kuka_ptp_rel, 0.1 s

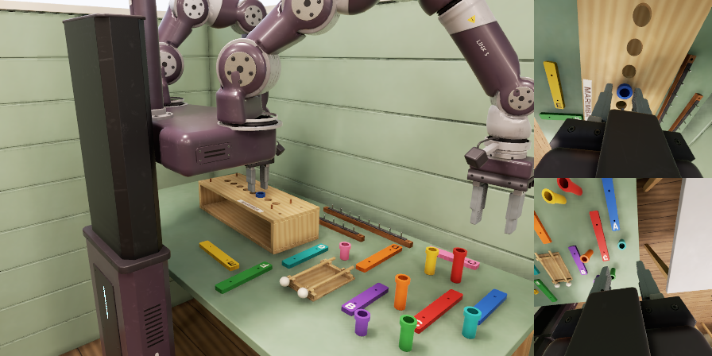R joints 56 48 12 84 0 36 -59, 320 -573 1005, 1 0 -100, 5 -100 0, 47. L joints -16 32 51 99 1 -1 101, 324 113 896, 0 0 -100, 100 -6 0, 37. Torso joints 847. Base. Camera -430 -825 1298, 62 73 -30, 76 -65 0

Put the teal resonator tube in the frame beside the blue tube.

R: PTP_REL {A1 -0.03, A2 2.60, A3 1.28, A4 -1.56, A5 -0.29, A6 -2.44, A7 -1.50}
L: PTP_REL {A1 3.42, A2 -1.11, A3 0.23, A4 3.05, A5 -0.29, A6 -2.19, A7 -3.14}
SET_torso({t1 3.0})
